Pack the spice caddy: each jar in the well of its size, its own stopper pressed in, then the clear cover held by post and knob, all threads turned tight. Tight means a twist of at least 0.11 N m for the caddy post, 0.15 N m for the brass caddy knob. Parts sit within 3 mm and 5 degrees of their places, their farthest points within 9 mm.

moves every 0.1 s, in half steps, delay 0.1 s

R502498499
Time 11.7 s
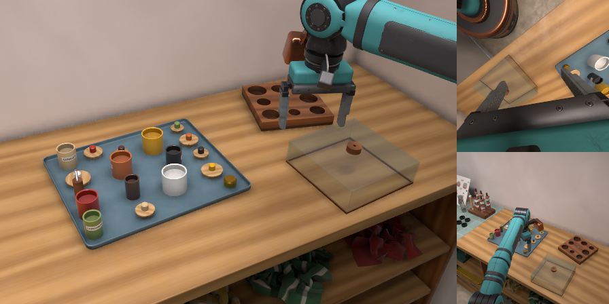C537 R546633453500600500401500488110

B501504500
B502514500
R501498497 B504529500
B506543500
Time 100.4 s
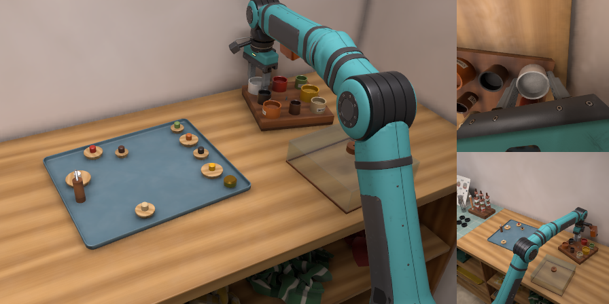C537 R530680575500600500446500584056

hold
hold
hold
R502492499
R502472499
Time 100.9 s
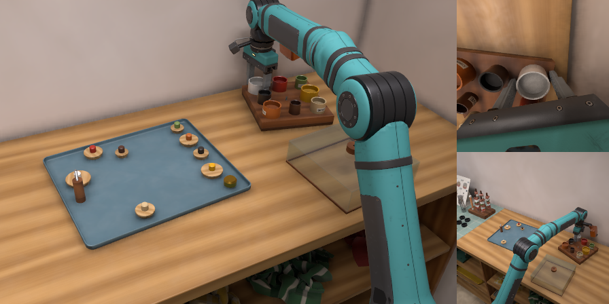C537 R530680575500600500446500584066

R501446497
R496428493
R488426481500498500500
R466442454500488500500
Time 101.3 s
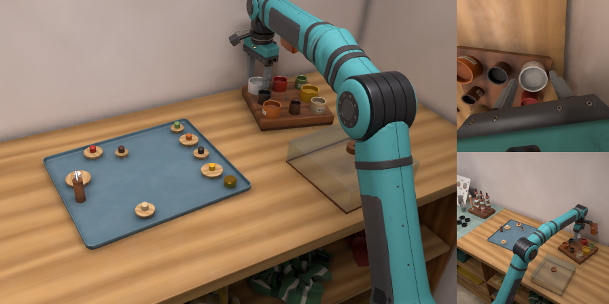C537 R530673575500600500446500584066

R445460425500474500466
R425476399500462500500
R414486386500454500500
R411492381500450500500
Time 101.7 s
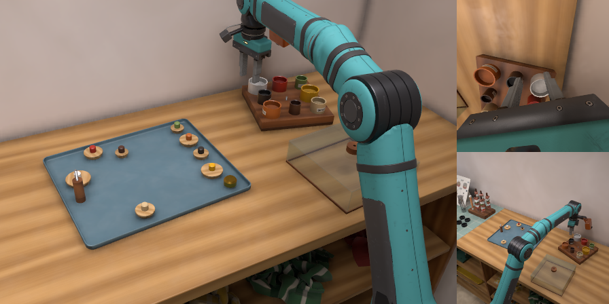C537 R521666564500600500435500576034

R411496379498448501500
R411498379498448501500
R411498379498448501500
R411496379500448500500
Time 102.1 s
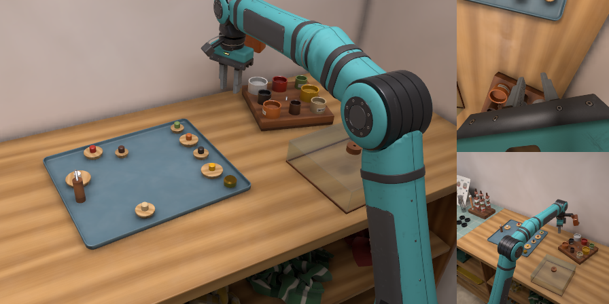C537 R506666545500600500416500554032

R411498379501448502500
R411502379501448502500
R412510383499450503500
R425522399498458501500
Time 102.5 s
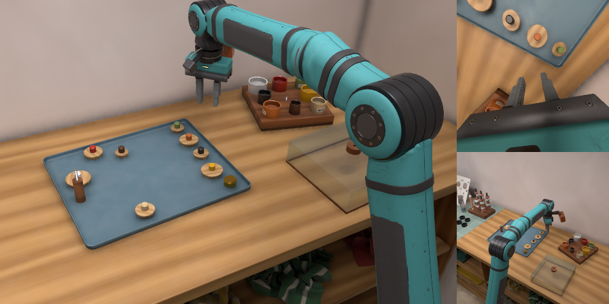C537 R490667523500600501403500524032

R443532421498470501500
R465534453500482500500
R483528475
R495516489
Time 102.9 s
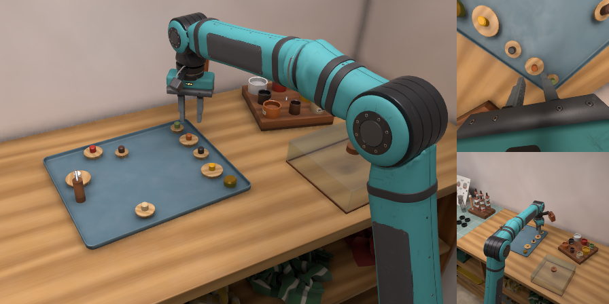C537 R482672514501600500401500511032

hold
hold
hold
R500524500
R499552503
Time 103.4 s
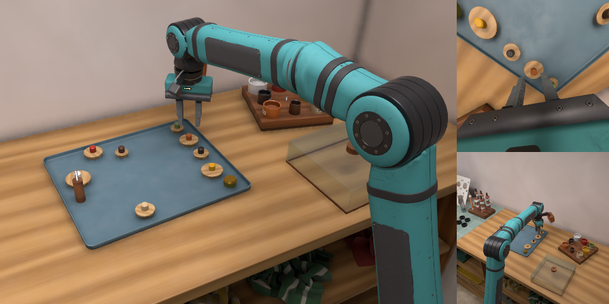C537 R482673513500600500401500510032

R499568503
R500562500
R502538499
hold
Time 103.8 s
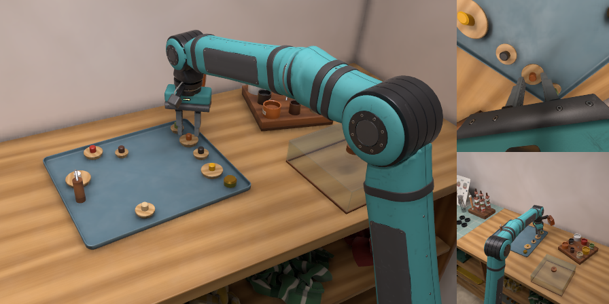C537 R481682513500600500401500511032

hold
R502498499500500500468
hold
hold
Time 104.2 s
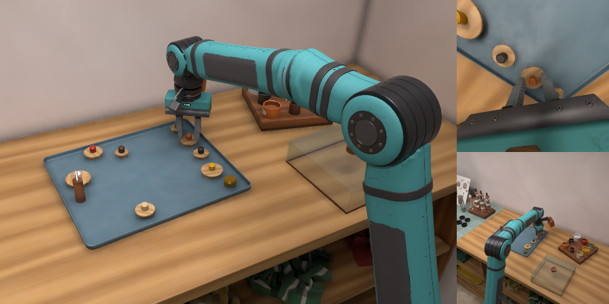C537 R481685513500600500401500511016

hold
R504492498
R504474498
R506448499
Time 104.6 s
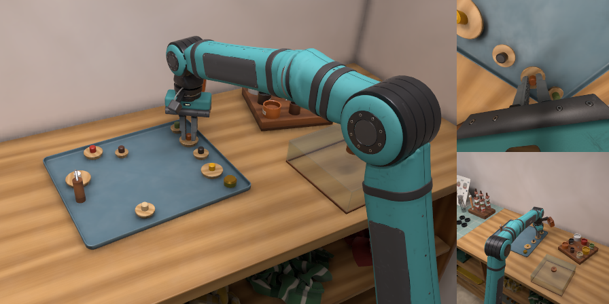C537 R481685513501600500401501511015

R519416506
R539394516
R566394530
R590406542
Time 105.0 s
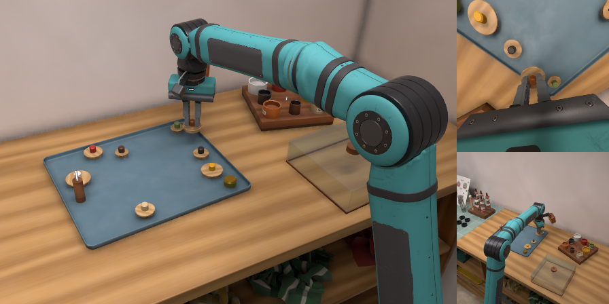C537 R486670516500600500401500511015

R611432552
R623454557
R629474561500500500500
R631486562
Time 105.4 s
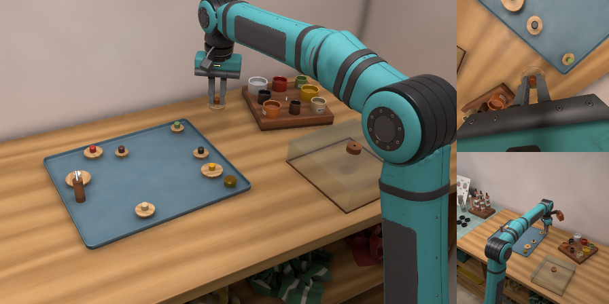C537 R504661525500600500401500511015

R631494562
R629498561
R617500555
R605502548
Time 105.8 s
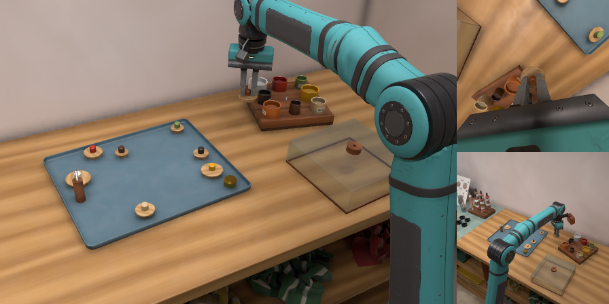C537 R522661533500600500401500511015

R584506538
R566508530
R546512520
R529512513
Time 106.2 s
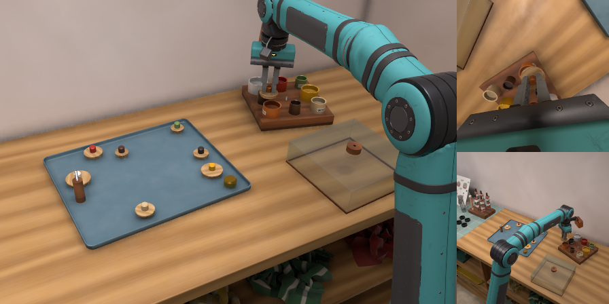C537 R536663540500600500401500511015

hold
R507502501
R504498498
hold
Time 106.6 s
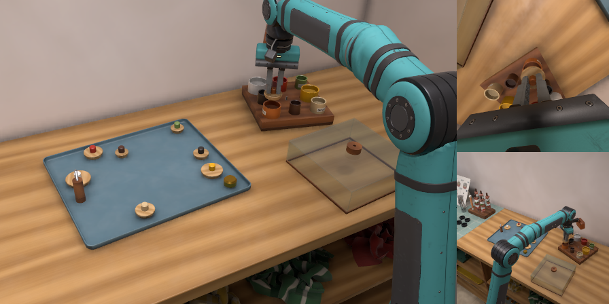C537 R538664541500600500401500511015

hold
R501514497
R503532496
R503542496
R501540497
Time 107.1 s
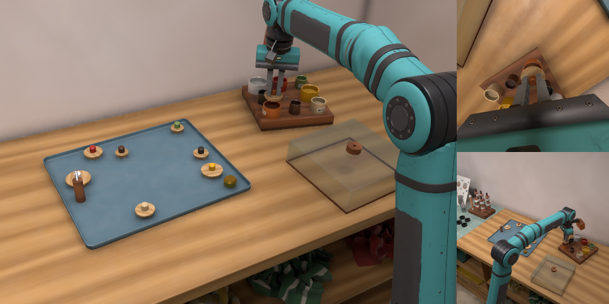C537 R538666541500600500401500511015

R501536497
R501532497
R502532499
R502532499
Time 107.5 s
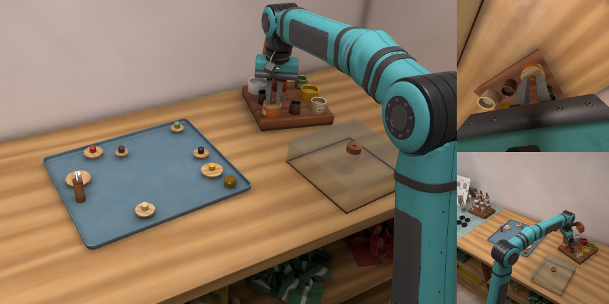C537 R538672541500600500401500511015

R502534499
hold
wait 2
R502516499
R502502499500500500513
